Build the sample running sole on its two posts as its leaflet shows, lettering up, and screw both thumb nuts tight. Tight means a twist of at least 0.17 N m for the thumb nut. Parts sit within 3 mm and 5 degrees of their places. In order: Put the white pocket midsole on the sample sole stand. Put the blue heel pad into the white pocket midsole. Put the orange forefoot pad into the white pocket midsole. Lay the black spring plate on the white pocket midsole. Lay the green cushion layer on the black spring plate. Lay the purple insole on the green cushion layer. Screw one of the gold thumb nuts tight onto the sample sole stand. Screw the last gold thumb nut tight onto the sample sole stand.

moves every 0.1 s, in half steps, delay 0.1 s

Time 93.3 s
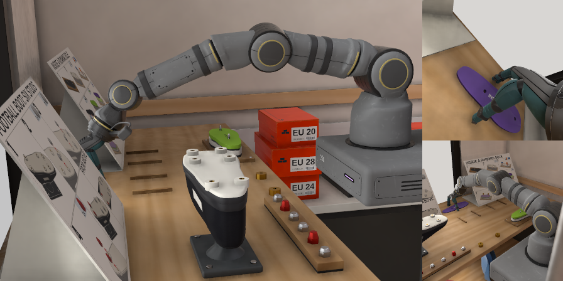C514 R429597552500600500402500480081t513491604i517586605m503588605e530527564

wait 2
Rt500506501i500499500m500497500
Rt500508501i500497500m500495500
hold
Rt500505500m500495500
Rt500504500m500495500
Rt500504500m500495500
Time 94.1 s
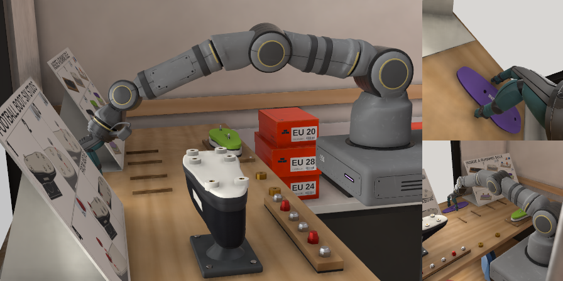C514 R429597552499600500402500480070t513499605i517580607m503584605e530527564

Rt500505500i501507498m500494500
Rm500494500
Rt500505500m500494500
Rt500505500m500494501
Rm500495500
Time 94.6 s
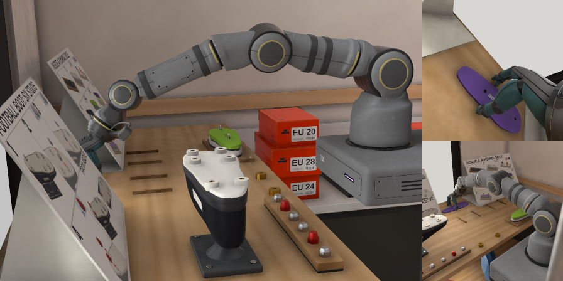C514 R430597552500600500402500480064t513504605i518585606m503577605e530527564

Rt500505500m500495500
Rt500504500m500495500
Rt500504500m500495500
Rt499500500m500500501
Rt500513499i499493502m500496500
R501500503t502527495i499483503m500491499
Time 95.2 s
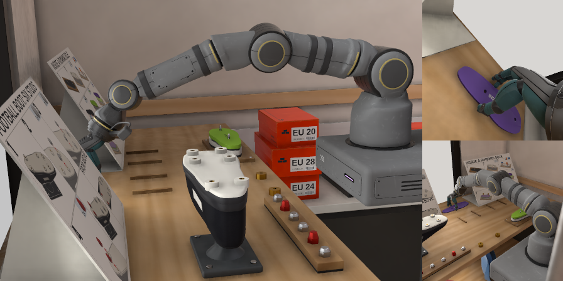C514 R430597552500600500402500480059t513507605i518585605m504573605e530527564

Rt502531493i499480502m500489498
R499502502t501521496i500490501
Rt501519495i500491499m500489498
Rt501520494i500490499m500488498
Rt501521494
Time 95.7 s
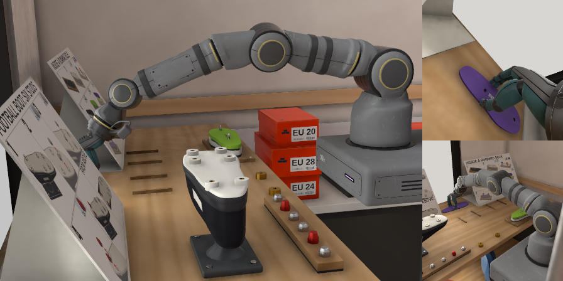C514 R429596552500600500402500480042t514518604i517573607m503572605e530527564

Rt501522493i500490500
hold
Rt501524492i500488500m500487498
Rt502525492
R500508500t502526492i500487500m500486498
Rt502527491i500486500
Rt502528490i500485499m500486497
Rt502529489m500485497
hold
R501508503
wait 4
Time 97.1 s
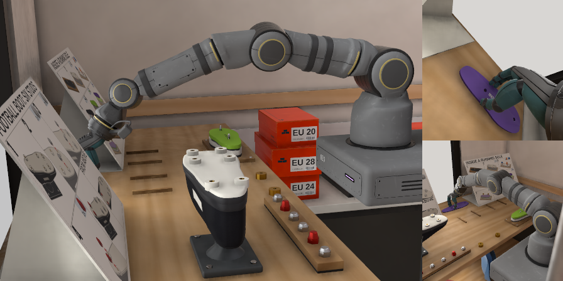C514 R429596552499600500402499479039t514518604i518569607m503572606e530527564

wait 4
R502508501
R502506501
R500504500
R500502500
R500500500
R502496501
R502492501
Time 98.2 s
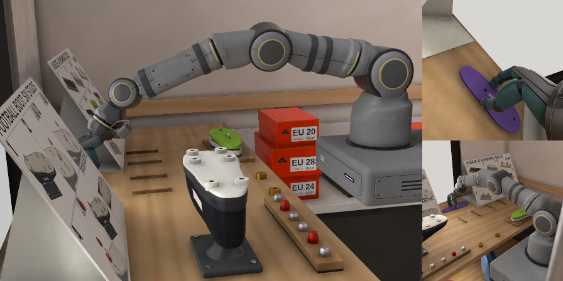C514 R429596552500600500402500480040t514519604i518569607m503572606e530527564

R500488500
R499484502
R499482502
R501486503
hold
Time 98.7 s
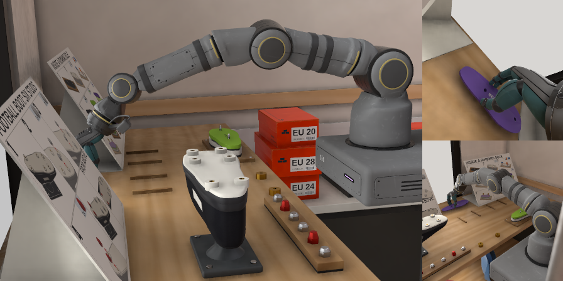C514 R429593552500600500402500480040t514519604i518569607m503573606e530526564

hold
hold
R500490500
R500480500
R500472500
R500472500
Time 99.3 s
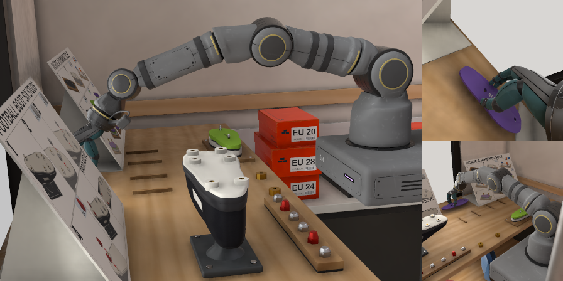C514 R429590552500600500402500480040t514519604i518569607m503573606e530524564

R502482501
hold
hold
hold
B496500500
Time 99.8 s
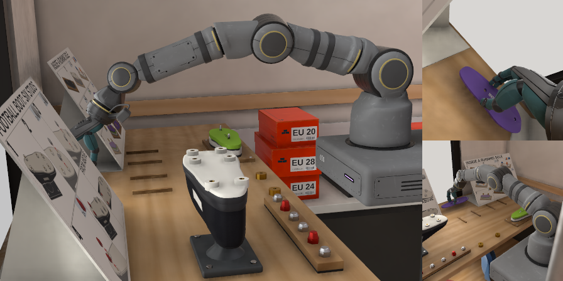C514 R430587552500600500402500480040t514519604i518569607m503573606e531523564

B485500500
R502496501 B469500500
B456500500
B448500499
B446501499
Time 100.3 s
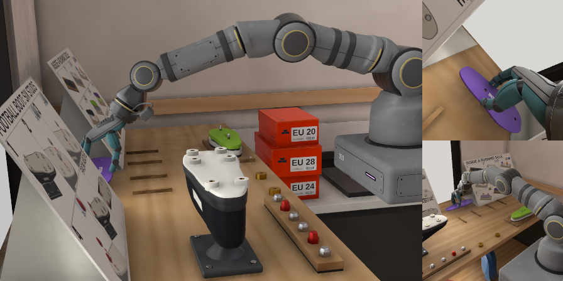C514 R444587555500600500402500480040t514519604i518569607m503573606e543522566

B450501500
B459500500
B473500500
hold
hold
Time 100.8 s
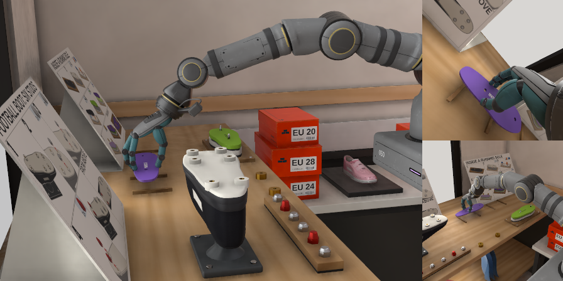C514 R466587559500600500402500480040t514519604i518569607m503573606e566523570

hold
hold
hold
hold
R502498504
R511494519
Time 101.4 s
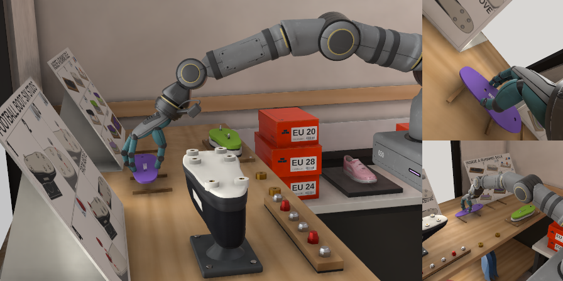C514 R465587558500600500402500480040t514519604i518569607m503573606e566523570

R525490538
R540486560499500502500
R553484576
R565482591
R573482600498498499500
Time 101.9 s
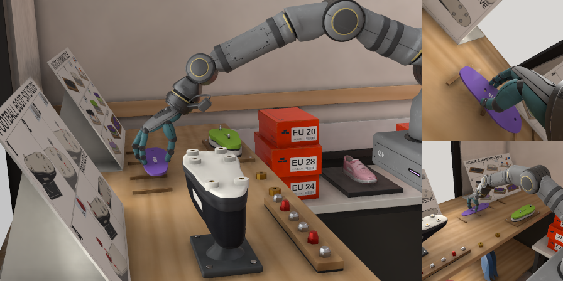C514 R471585568499600500402499480040t514519604i518569607m503573606e570512575

R577482605497498501500
R578484607
R578484607
R578484607498498499500
R577484608
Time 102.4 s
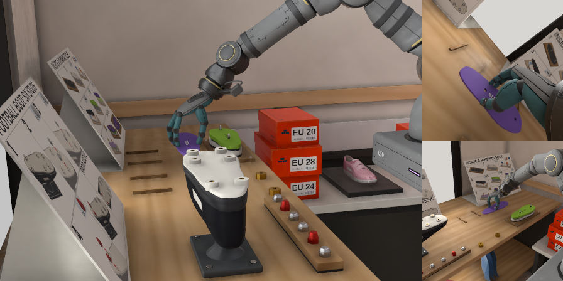C514 R488582591498600499402497479040t514519604i518569607m503573606e582497591

R576484607
R571486599497500501500
R564488588
R553490573
R539492557
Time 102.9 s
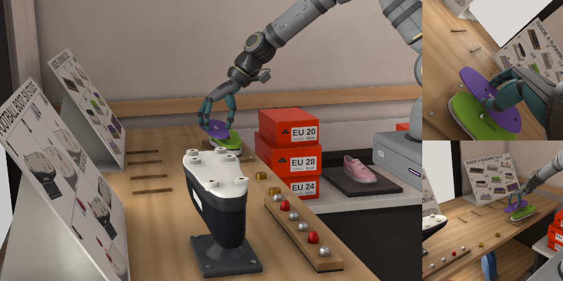C514 R505578614497600498402496478039t514519604i518569607m503573606e594491603

R525494535
hold
hold
hold
R498500499500498500500
hold
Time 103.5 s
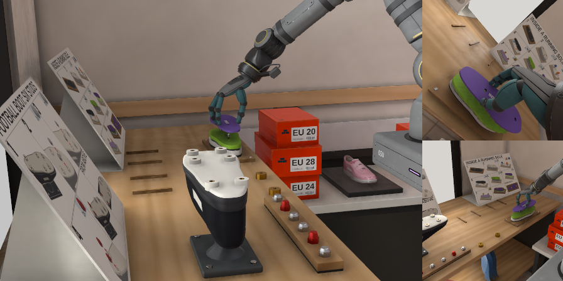C514 R511577622497600497402497478039t514519604i518569607m503573606e598490605

hold
hold
R500504500
R500510500
R499514502
R497514501498500499500
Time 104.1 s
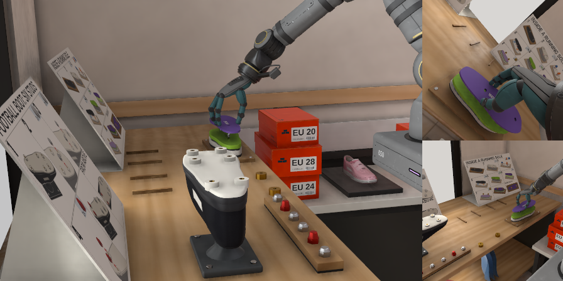C514 R511578622497600497403497477039t514519604i518569607m503573606e597490605

R498512499
R498512499
R500512500
R500512500
R500508500
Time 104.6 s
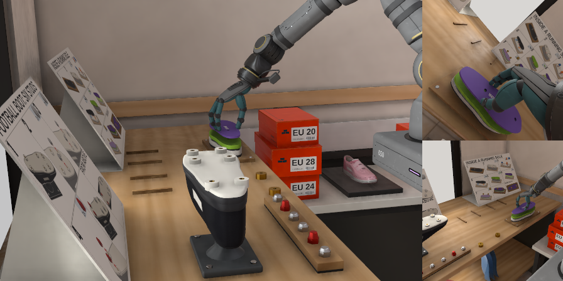C514 R511581622498600496403497477039t514519604i518569607m503573606e596492607

R500506500
R500504500
R500506500
R498510499
R500512500
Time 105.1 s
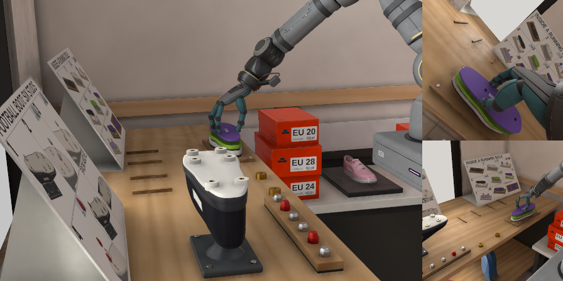C514 R511583622498600497403497477039t514519604i518569607m503573606e596492608

R500512500
R500512500
hold
hold
R500500500
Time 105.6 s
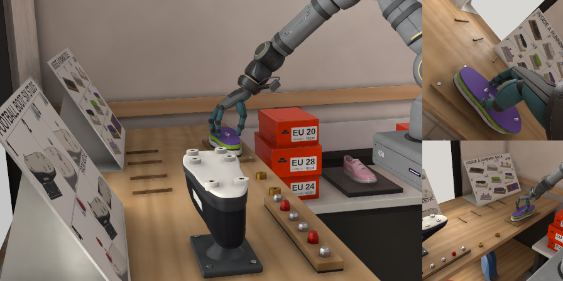C514 R511585622497600496403497477039t514519604i518569607m503573606e595493609

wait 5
Rt501525492i499489500m500486497
Rt500508499i500498500m500494499
Rt499488501i500507498m500503499
Rt499480500i501510498m500507499
Rt499477500i501512498m500508500
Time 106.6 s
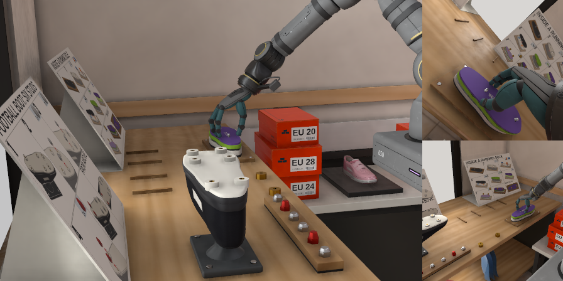C514 R511585622498600496403497477045t513515605i517572606m503573605e595493609

Rt499486499i500506499m500505500
Rt500496500
Ri500499500
R497498501
Rt500501500
R499490497500502500500
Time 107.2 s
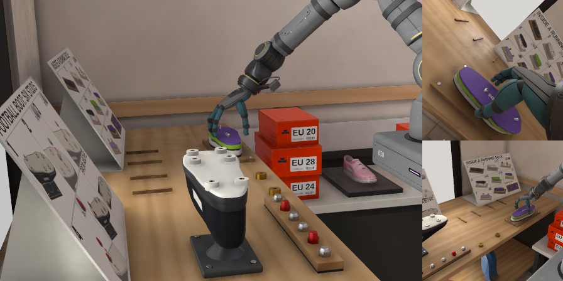C514 R511585622498600497403497477069t513498605i518579605m503580605e595493609

R498474492500506500500
R495456485500514500500
R490444475501522498500
R488434463501530498500
R483428453501536498500
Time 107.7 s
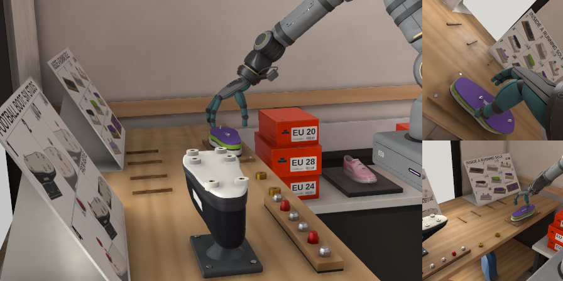C514 R510577619498600497401497487068t513499605i518579605m503580605e597489603

R478426442501542498500
R475428436501544498500
R475436429501546498500
R480448425501546498500
R489470419501546498500
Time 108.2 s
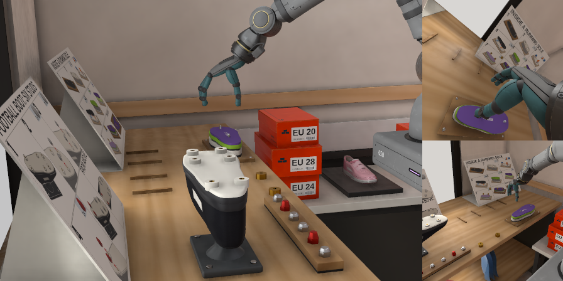C514 R505561605499600498402499520068t513499605i518579605m503580605e600483585

R501496415501546498500
R518522414503546499500
R537542414503546499500
R554558418500544500500
R568568422500544500500
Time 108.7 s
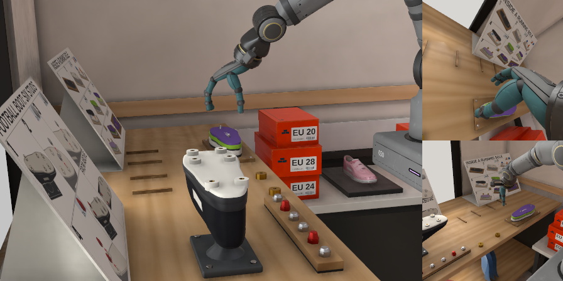C514 R508564586499600500416499554068t513499605i518579605m503580605e602483569

R573572433501542498500
R570568441501540498500
R562562452499536497500
R552550465498528499500
R537536476500520500500
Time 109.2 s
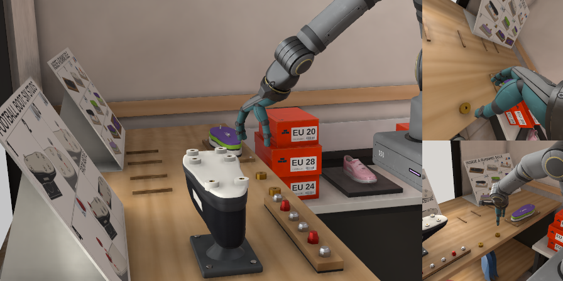C514 R524579572500600500436500577068t513499605i518579605m503580605e606486556

R519518489
hold
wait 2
Ri500501500m500499500
Rt500498500i499503500m500488498
Rt500494500i497506500m501467485
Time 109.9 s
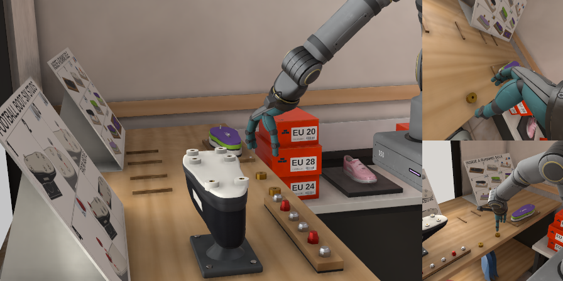C514 R527583569500600501441499581068t513499605i518580605m503580605e607487552

Rt500492499i496508499m501463469
Rt500493499i496506499m502472465
Rm501488476
hold
Rm500499494
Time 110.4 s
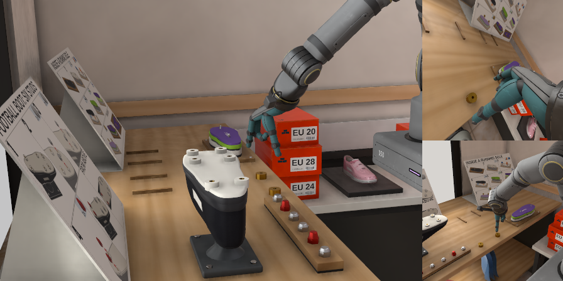C514 R527583569500600501441499581061t513490603i513589604m505537569e607487552

Rm500500496
R498508499498500499500t500509501i500495501
R498522496t500515501i500489501
R496536495t500515501i500488501
R496544495t500512500i500491499
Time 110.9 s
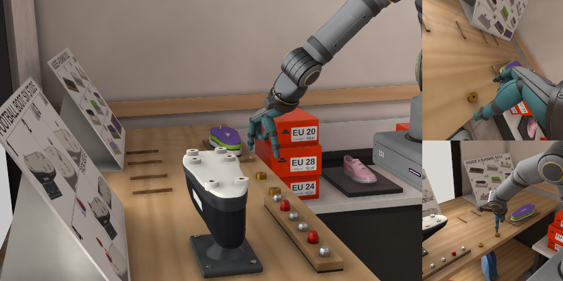C514 R527584569500600500441500581049t513498604i513582606m505537563e606488551

R494546494t500506500i500491499
R494544494t500506500i500491500
R495536497t500505500i500495500
R497528498i500496500
R497518501t501514498i501487498m500500498
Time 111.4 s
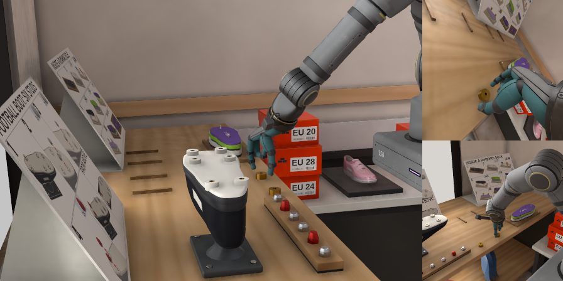C514 R526594567500600500442500581029t513511605i513567605m505537563e601494545

Rt500499500i500499500m500500499
R499502502t500498500
Rm500500501
hold
hold
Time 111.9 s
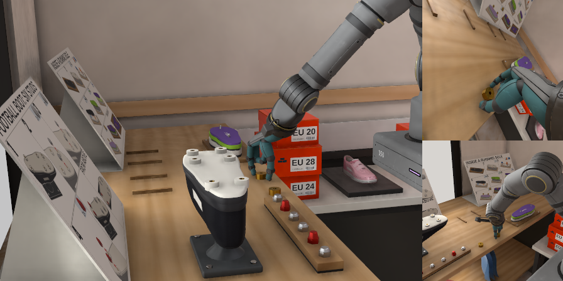C514 R526596567500600500441500581025t513513604i513565605m505537562e600495544

Rt500505500i500495500
hold
Rt500505500i500495500
Rt500504500i500495500
Rt500504500i500495500
Ri500495500
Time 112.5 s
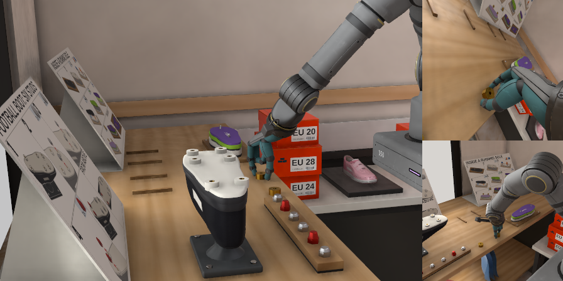C514 R526596567500600500441500581017t513519604i513559605m505537562e600495544

Rt500504500i500495500
Rt500504500i500495500
Rt500502500i500499500
Rt500503499i500495498
Rt500507498i501491497m500500498
Rt500510497i501488496m500500497
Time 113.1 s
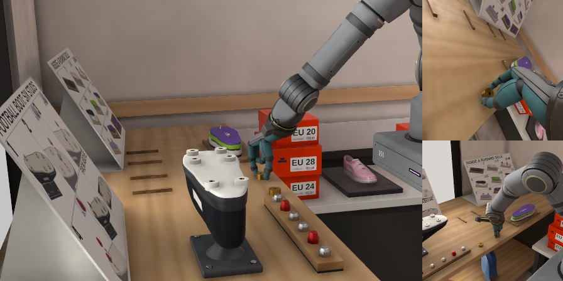C514 R526596567500600500441500581011t513522605i513555606m505537562e600495544

Ri501490497
Rt501511497m500500497
hold
Ri502490497m500500497
hold
hold
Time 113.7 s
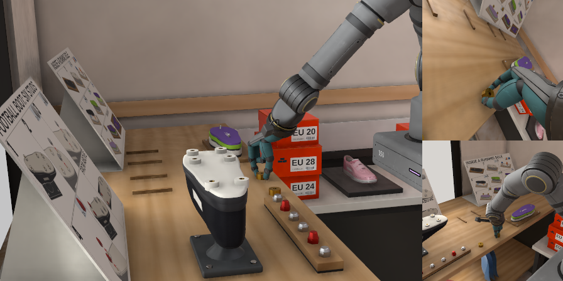C514 R526597567500600500441500581010t513523604i513554605m505537558e600495544

R497480508m500500498
R493462517
R490444534498502499500
R484436549m500500498
R477432571500504500500
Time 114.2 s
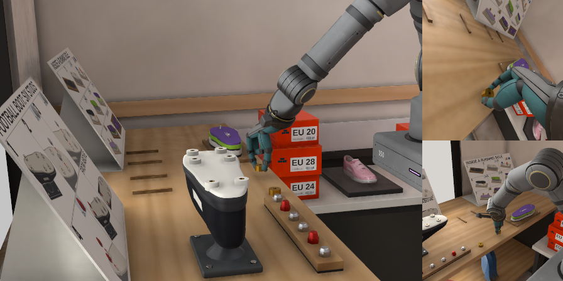C514 R525591570500600500442500581010t513523604i513554605m505537555e601492548

R471432588500506500500
R467444605500506500500
R464458613500506500500
R463476619500506500500
R463492619502506501500
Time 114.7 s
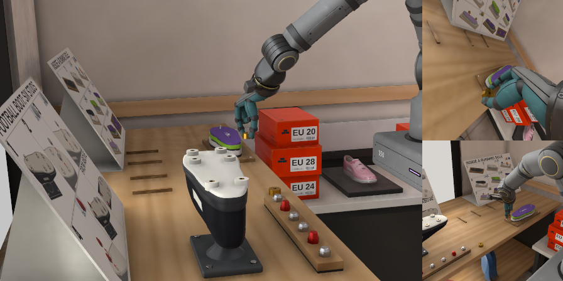C514 R519577590501600499445501583010t513523604i513554605m505537553e600487559

R464504613502506501500
R468512603502506501500
R475514586500506500500
R479512568
R486508539
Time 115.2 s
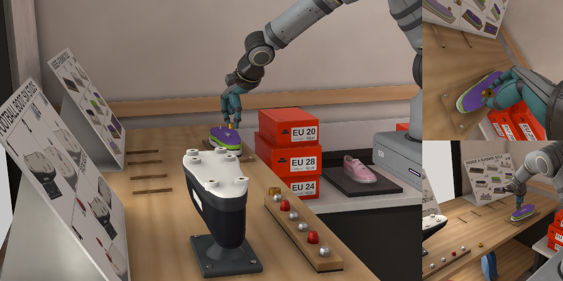C514 R511578615501600500449501586010t513523604i513554605m505537553e589491568

hold
hold
R500498500
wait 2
R500504500
R499510502
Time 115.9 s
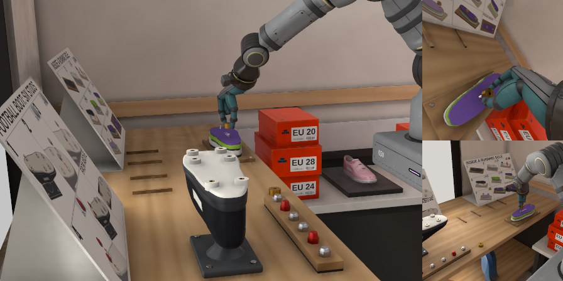C514 R510579620501600500450501586010t513523604i513554605m505537553e587492570

R499512502
R499512502
R500512500
R500514500
R500514500
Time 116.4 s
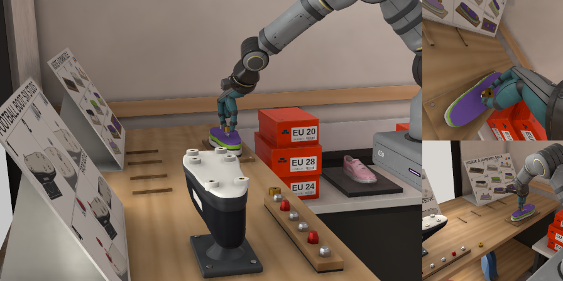C514 R510581620501600500450501586010t513523604i513554605m505537553e585494570

R500512500
R499510502
hold
hold
R500500500500508500500
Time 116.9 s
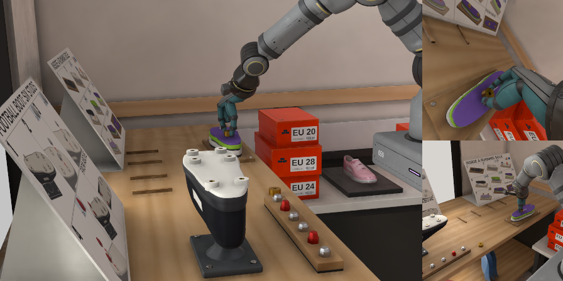C514 R509584620501600500450501586010t513523604i513554605m505537553e584495569

R500500500500546500500
R499500502500590500500
R499500502501620498500
R500500500501622498500
R501500498501586498500
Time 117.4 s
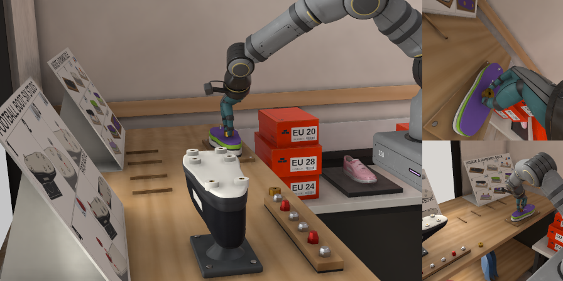C514 R509584620500600499493501600010t512523604i514553605m505537553e578503564

Rt504511498m500501499
hold
hold
R500500500500500500500
R498502499t501508498i500492498
